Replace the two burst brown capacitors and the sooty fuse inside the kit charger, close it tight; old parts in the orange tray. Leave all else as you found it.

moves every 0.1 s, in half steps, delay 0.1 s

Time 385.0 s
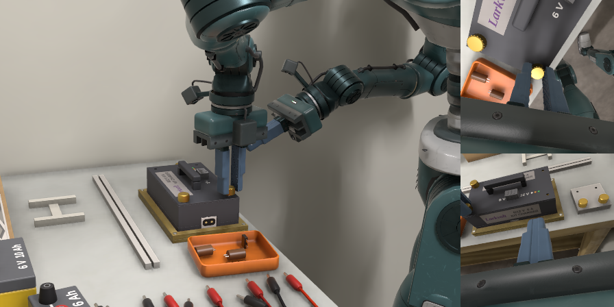C518 R510588543418547466461500592000e612563611 L502594502500600500590500543016e498511433

L500498500500526500500
hold
L500500500499492502500
L500500500500454500500
L500500500500416500500
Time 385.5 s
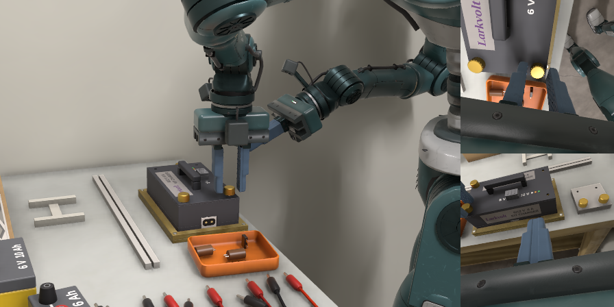C518 R510588543419547466461500592000e612563611 L502594502500600500596500529026e498511433

L500500500500396500500
L500500500500392500500
L500500500501390498500
L500500500501390498500e505510497
L500500500500392500500
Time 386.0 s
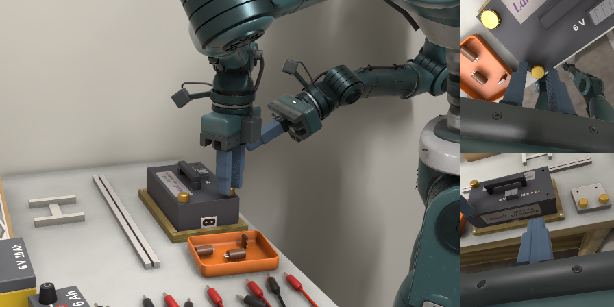C518 R510587543418547466461500592000e612563611 L502594502500600500531500595026e500515431

L500500500498392499500
L500500500500390497500
L500500500500390500500
L500500500500392500500
L500500500500392500500
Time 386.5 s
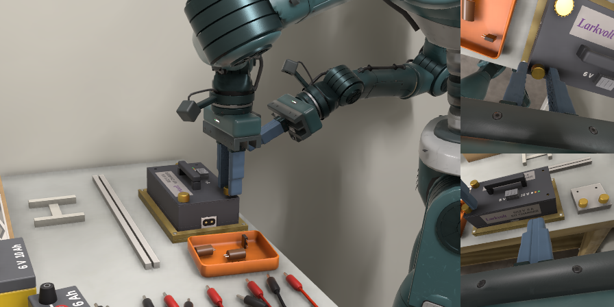C518 R510587543418547466461500592000e612563611 L502594502500600499438501578026e502519430

L498500499500390500500
L500500500500390500500e505510497
L500500500501390498500
L499500502501392498500
L500500500500390500500
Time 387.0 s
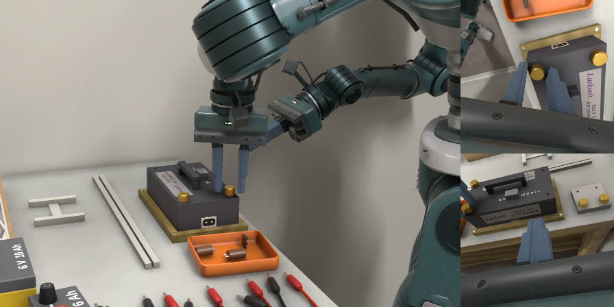C518 R510588543419547466461500592000e612563611 L502594502500600500400500491026e505523429

L500500500498390499500
L500500500500390500500
L500500500500390500500
L502500501501390498500e508512499
L500500500501390498500
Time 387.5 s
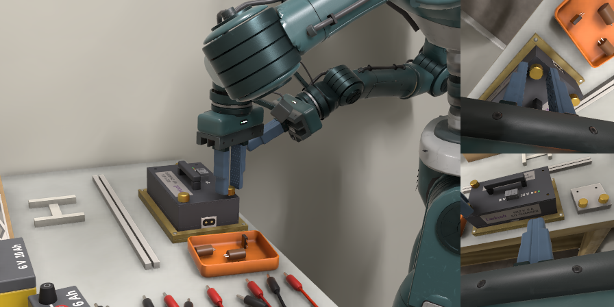C518 R510587543418547466461500592000e611563611 L502594502500600500454500411026e507527428

L500500500500390500500
L500500500498392499500
L500500500498390499500
L500500500501390498500
L500500500500390500500e511514499
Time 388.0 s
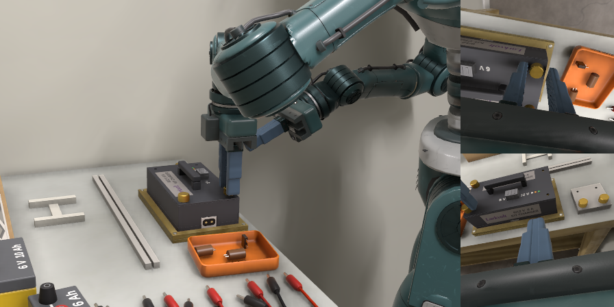C518 R510588543418547466461500592000e612563611 L502594502500600500550499413026e511532428

L500500500500392500500
L500500500500390500500
L500500500501398498500
L499500502501436498500
L500500500498476499500
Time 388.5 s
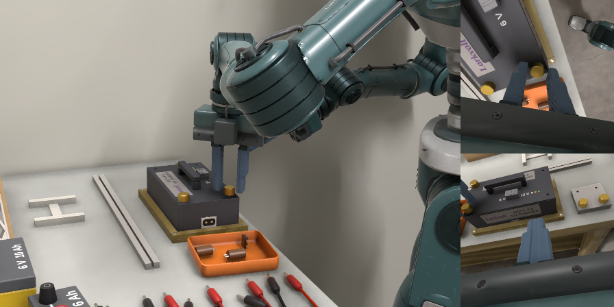C518 R510588543418547466461500592000e612563611 L502594502500600500599500489026e514537428

hold
L500500500500500500484
hold
hold
hold
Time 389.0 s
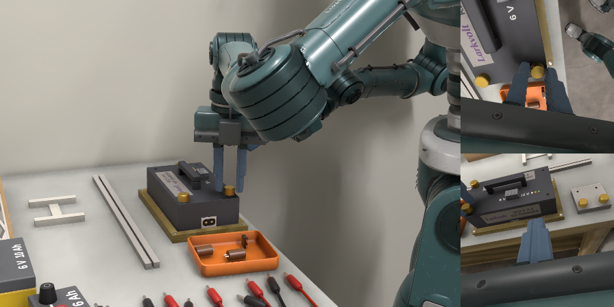C518 R510587543418547466461500592000e612563611 L502594502500600500600500494017e514537428

hold
L500500500500500500494
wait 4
L500500500500544500500
L500500500500588500500
L500500500499608502500
L500500500500608503500e483476499
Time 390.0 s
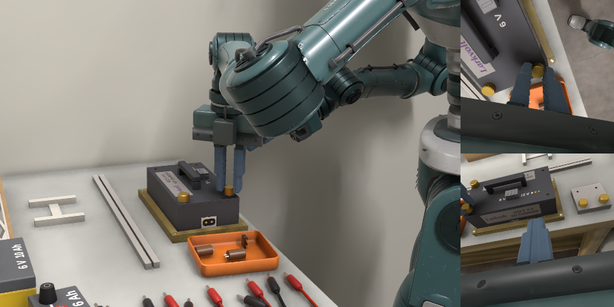C518 R510587543418547466461500592000e612563611 L502594502501600500589499455016e512534428

L500500500502610501500
L501500498502608501500
L501500498502608501500
L501500498499610502500
L501500498499610502500
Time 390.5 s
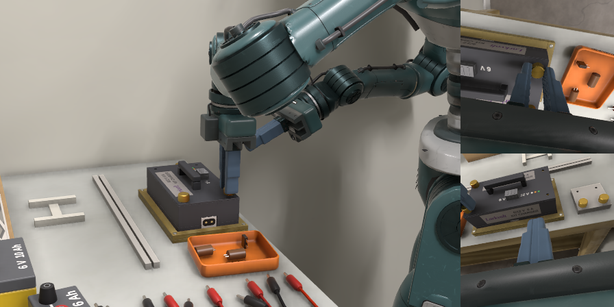C518 R510588543418547466461500592000e612563611 L502594502500600500511500401016e509529428

L503500497500610500500
L503500497500608500500e487478500
L503500497499608502500
L503500497499610502500
L503500497499610502500
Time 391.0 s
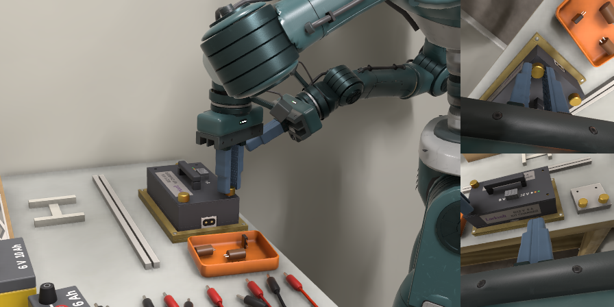C518 R510588543419547466461500592000e612563611 L502594503500600500423500436016e506525429

L501500496499610502500
L501500496499608502500
L501500496499610502500
L501500496499610502500
L501500496499608502500e488478505
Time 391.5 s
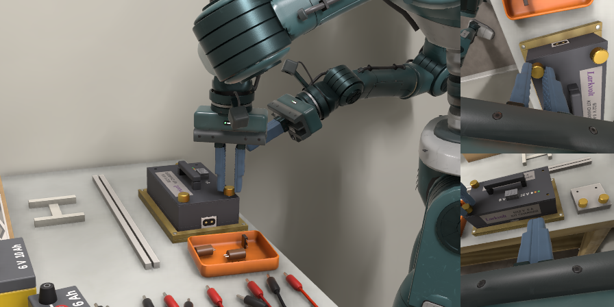C518 R510588543418547466461500592000e612563611 L502594503501600500405501530016e503521430

L501500496499608502500
L500500497500610503500
L500500497500610503500
L500500497500610503500
L500500497500608503500
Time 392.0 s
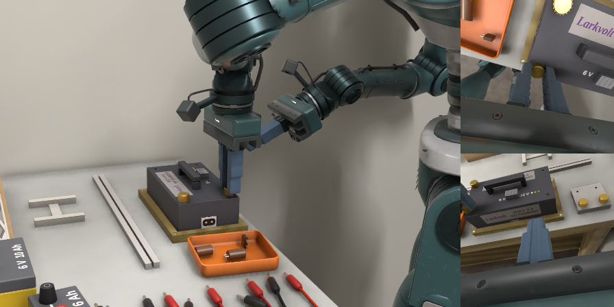C518 R510587543418547466461500592000e612563611 L502594502501600500473500596016e501516431

L500500497499610502500
L500500497499610502500
L500500497499608502500
L498500499499608502500e489478507
L498500499499610502500
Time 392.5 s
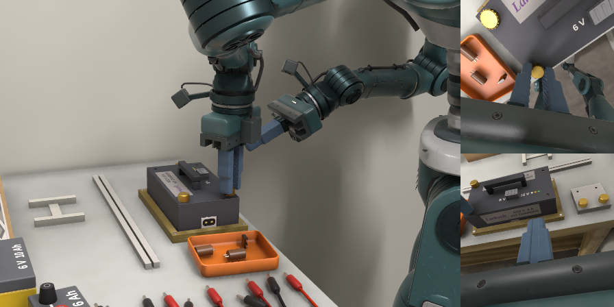C518 R510588543418547466461500592000e612563611 L502594502500600500565500576016e499512432

L500500500499604502510
L500500500499566502500
hold
hold
L500500500500492500500
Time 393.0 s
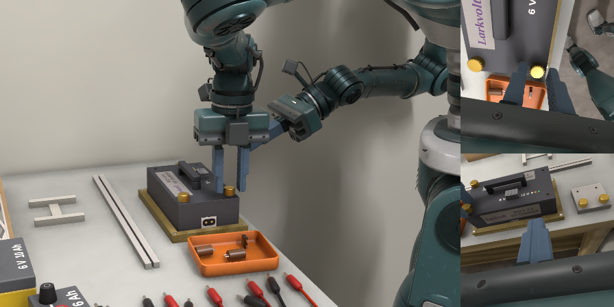C518 R510588543418547466461500592000e612563611 L502594502500600499597500526026e498510433

L500500500500456500500
L500500500500416500500
L500500500500394500500
L500500500501390498500
L500500500501390498500e506510492
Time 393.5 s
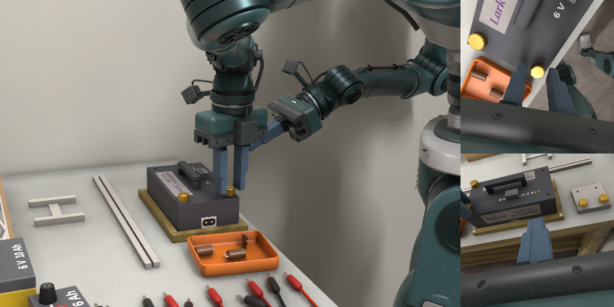C518 R510587543418547466461500592000e612563611 L502594502500600499565500576026e500514432

L498500499500390500500
L500500500500390500500
L500500500500392500500
L500500500500392500500
L500500500501390498500
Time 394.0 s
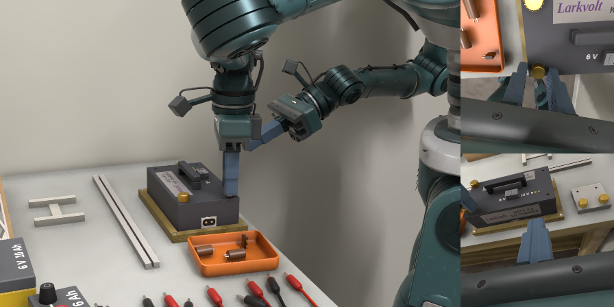C518 R510587543418547466461500592000e612563611 L502594502500600500471500596026e501518430

L500500500501390498500
L500500500498392499500e505510497
L500500500498390499500
L500500500500392500500
L500500500500392500500
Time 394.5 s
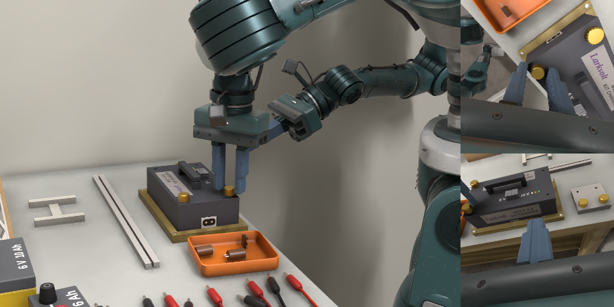C518 R510587543418547466461500592000e612563611 L502594502500600499404501528026e504521429

L500500500500390500500
L500500500501390498500
L500500500501390498500e507512498
L500500500500392500500
L500500500500390500500
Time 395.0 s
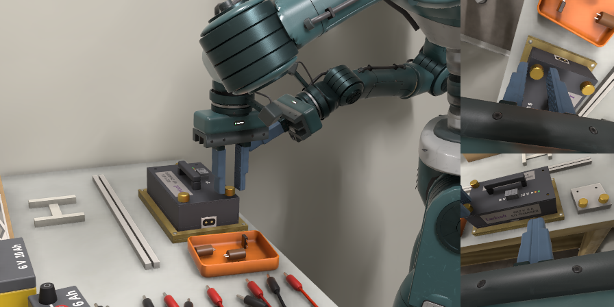C518 R510588543418547466461500592000e612563611 L502594502500600500424500435026e506525428

L500500500500390500500
L500500500500390497500
L500500500500390497500
L500500500500390500500e510514501
L500500500500390500500
